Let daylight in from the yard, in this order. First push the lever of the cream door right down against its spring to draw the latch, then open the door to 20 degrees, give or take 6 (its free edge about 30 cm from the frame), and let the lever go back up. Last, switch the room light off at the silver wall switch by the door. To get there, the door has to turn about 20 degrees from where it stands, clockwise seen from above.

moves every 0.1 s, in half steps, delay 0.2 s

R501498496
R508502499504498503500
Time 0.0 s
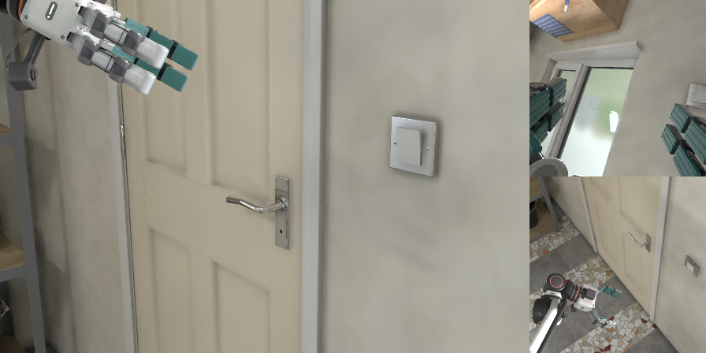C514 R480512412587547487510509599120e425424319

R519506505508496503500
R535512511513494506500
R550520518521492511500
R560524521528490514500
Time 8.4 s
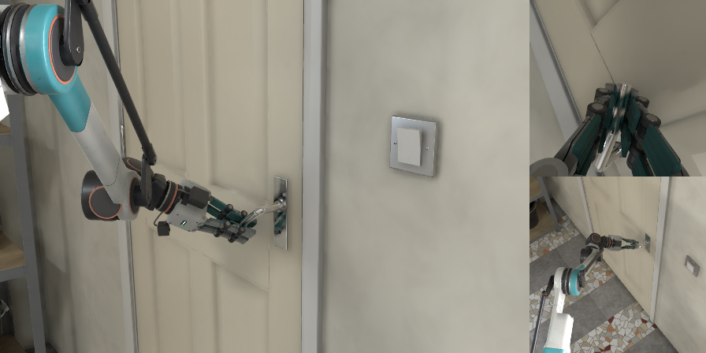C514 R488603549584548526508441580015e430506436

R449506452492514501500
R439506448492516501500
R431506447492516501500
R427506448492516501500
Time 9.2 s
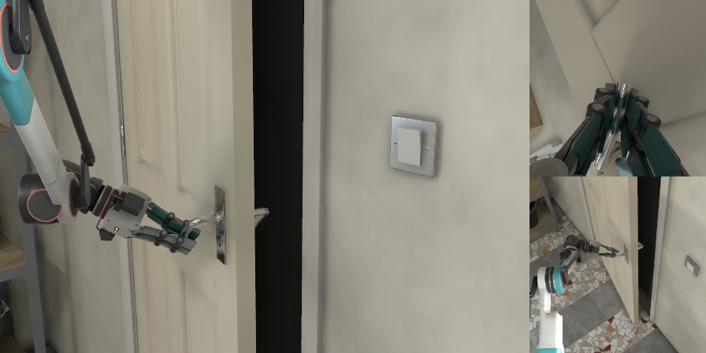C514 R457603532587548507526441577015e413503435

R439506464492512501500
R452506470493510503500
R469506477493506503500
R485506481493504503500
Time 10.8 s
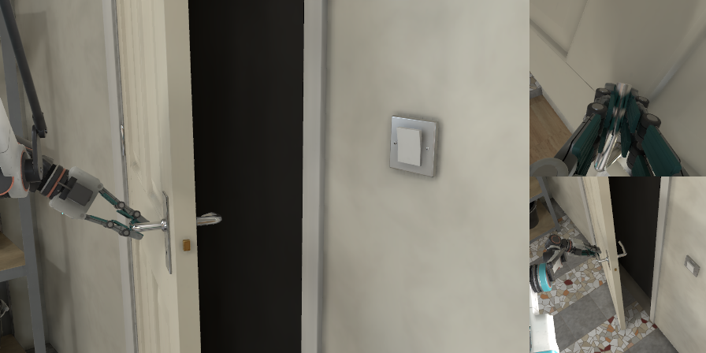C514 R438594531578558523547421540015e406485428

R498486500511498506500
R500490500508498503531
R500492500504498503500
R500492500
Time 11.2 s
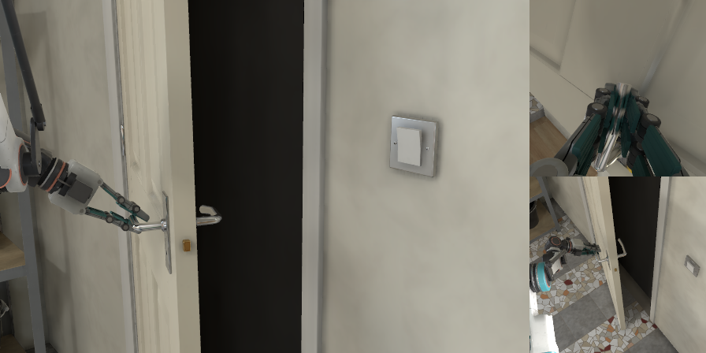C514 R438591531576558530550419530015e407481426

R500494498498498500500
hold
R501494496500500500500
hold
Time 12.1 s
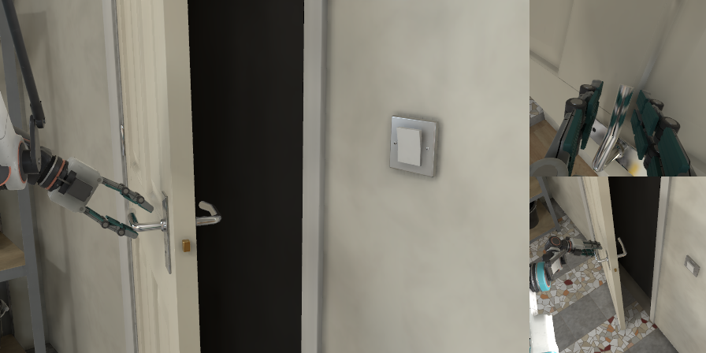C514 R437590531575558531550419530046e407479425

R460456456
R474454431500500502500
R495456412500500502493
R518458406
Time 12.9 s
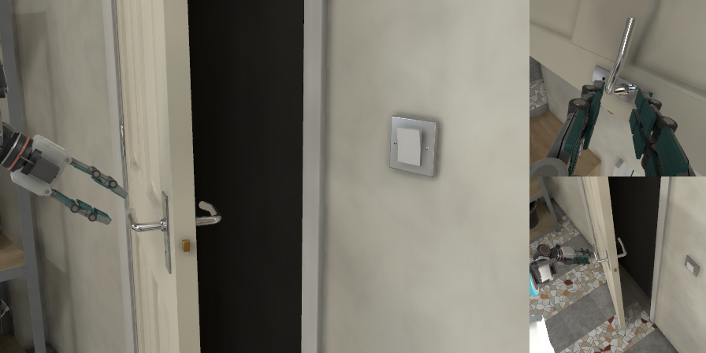C514 R432575506574559532551420530033e406457409

R568466425500502500493
R575468432500502500500
R582468442502502500494
R588468451
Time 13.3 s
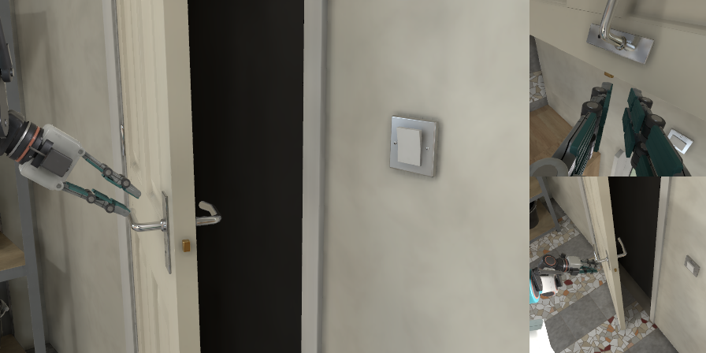C514 R447567487574559532552420529018e415443395

R591470457500500498496
R596472468
R597474476502502498495
R600476481
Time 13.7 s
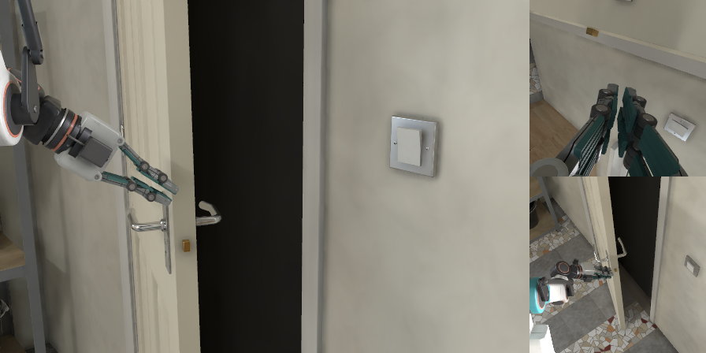C514 R466561477574559532552419529004e424437386

R601476487
R600476491
R602478491502502498500
R602478493
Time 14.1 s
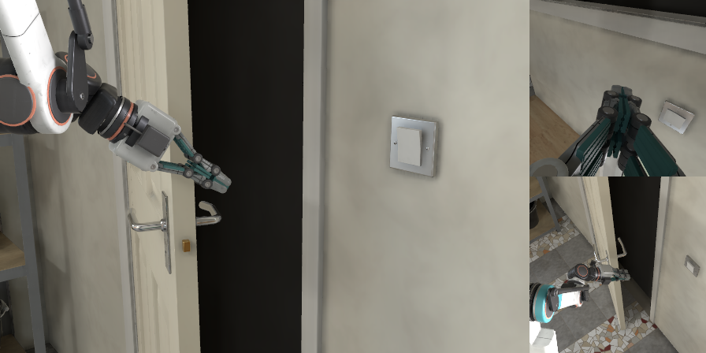C514 R488556474574559532552419528000e433434381

R602478493
R602476493502500500500
R602476491
R602476491502502498500
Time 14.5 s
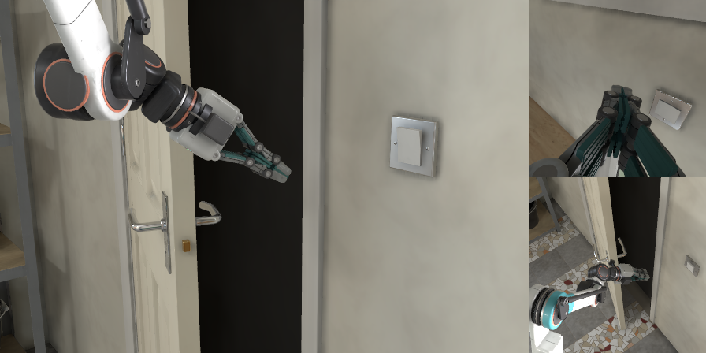C514 R508552473575558532552419527000e439434379

R600476493504502499500
R596476494
R592474496
R577476499502500498500
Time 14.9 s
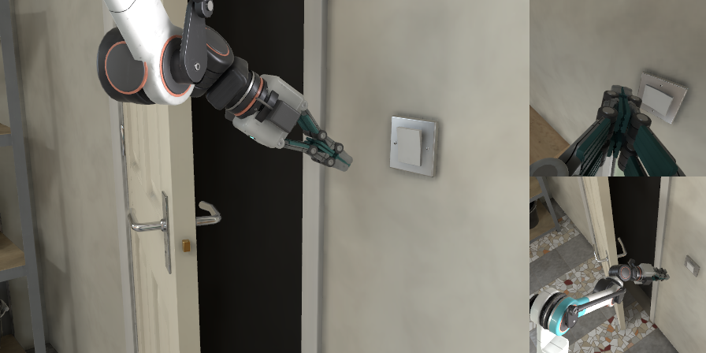C514 R533547471574558532553419525000e448434375

R560480503
R542482506
R529486508
R514492504
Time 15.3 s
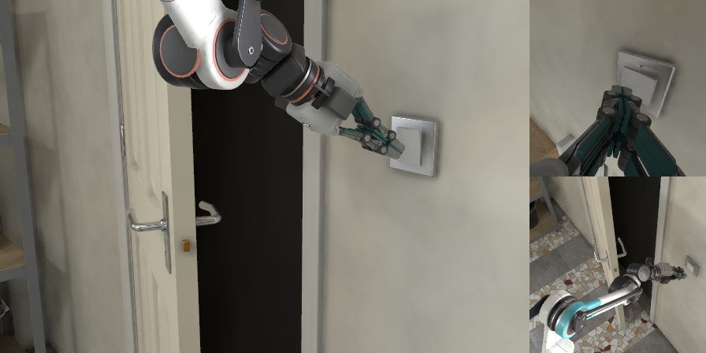C514 R549542472575558533553418524000e452435375

hold
R498496498
hold
hold
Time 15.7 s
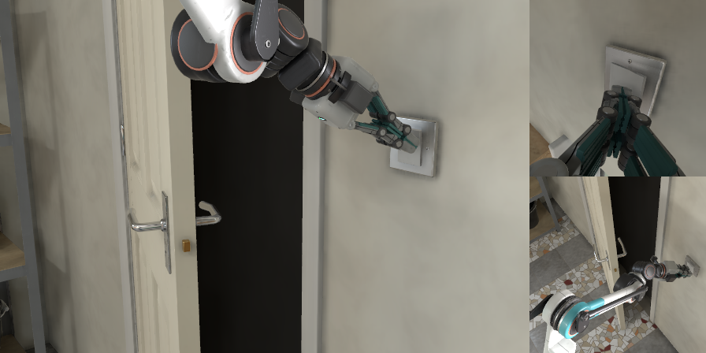C514 R552541473575558533553418524000e453435375

hold
R496498499
hold
hold
hold
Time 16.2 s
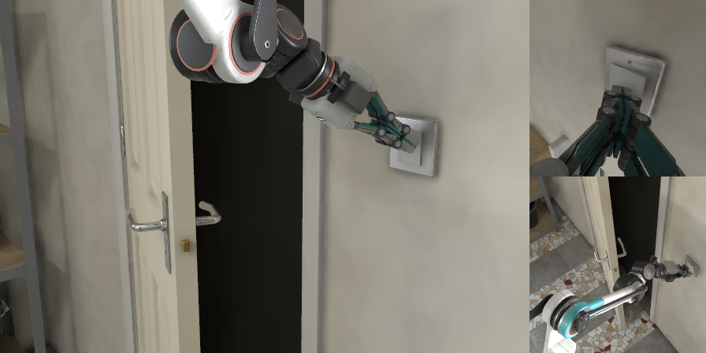C514 R552541473575557533552418524000e453435375

R502496500
R507496505
R509498505
R507498505
R508496503
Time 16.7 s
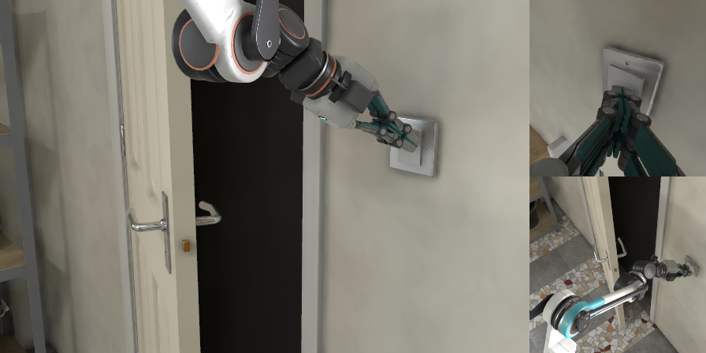C514 R553542474575558533552418524000e454436376

R506496503
R507496505
R509498505502502500500
R507498505
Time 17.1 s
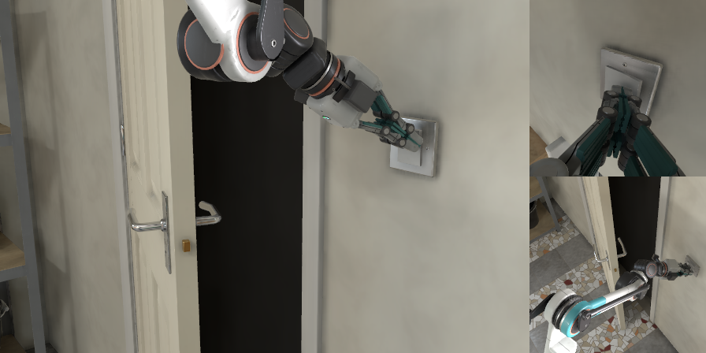C514 R554541475575558533553418524000e454437377

hold
hold
R495498493
R482496483500500498540
R462492468500500500540
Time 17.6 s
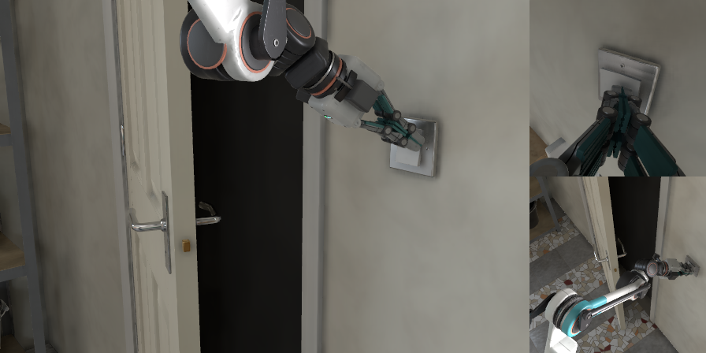C514 R554541475575558533553418523000e454437377

R448486456500500500540
R444482453500500500540
R448484458500500500532
R462488470
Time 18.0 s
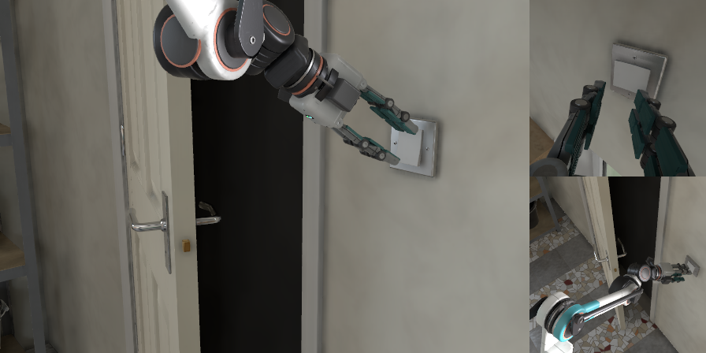C514 R545539467575557533553418523055e448432370

R477490480
R489494490
hold
hold
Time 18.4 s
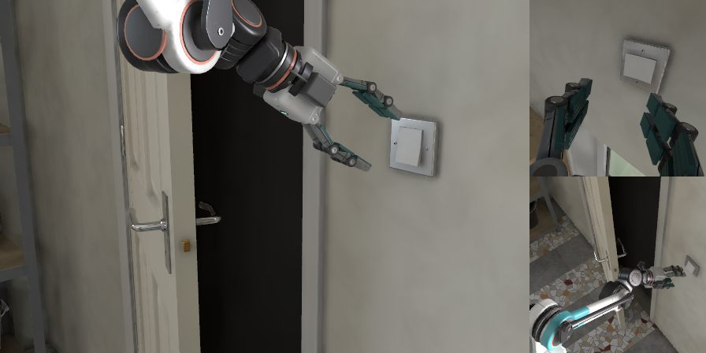C514 R539538462575557533553418523072e444429365

hold
hold
hold
hold
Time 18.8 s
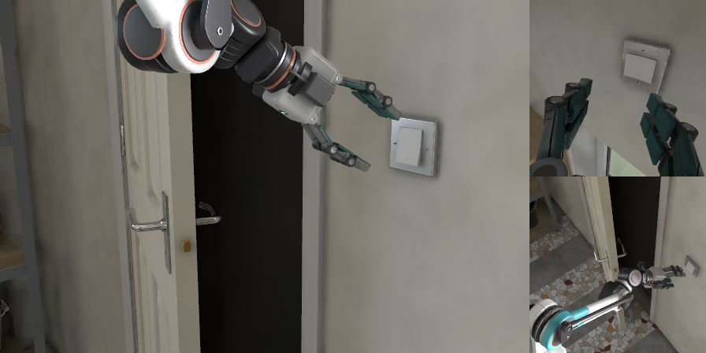C514 R539538462575558533553418523072e444429365

hold
hold
hold
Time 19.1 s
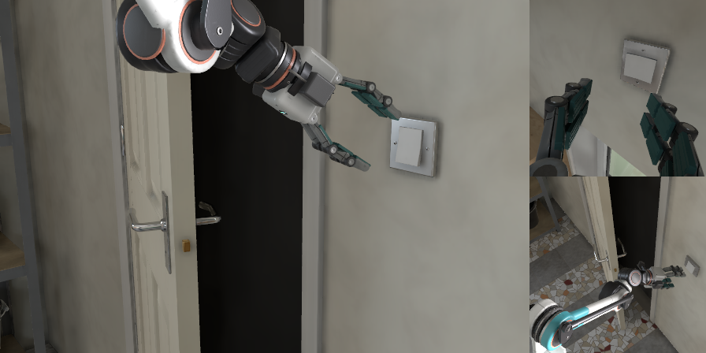C514 R539538462575558533553418523072e444429365

hold
hold
hold
hold
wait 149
done
